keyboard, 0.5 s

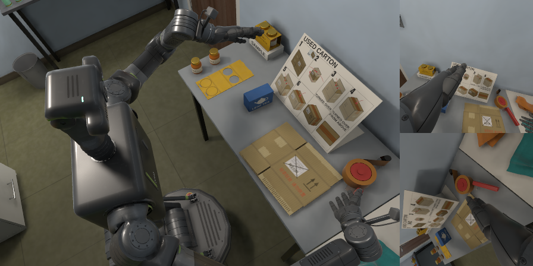R 303 889 301, -30 12 95, 50 86 5, 30, tips 55 104 75, 27 144 97, 5 153 102, -18 145 97, -40 120 89. L 60 658 649, 55 67 -49, -61 -8 -79, 30, tips 55 -104 74, 27 -144 97, 5 -153 102, -17 -145 97, -39 -121 88. Base. Camera 1123, -12 86 50, 99 14 0

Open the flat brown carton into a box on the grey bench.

R> a11 r4 w14 i1 q2 j6 L> x1
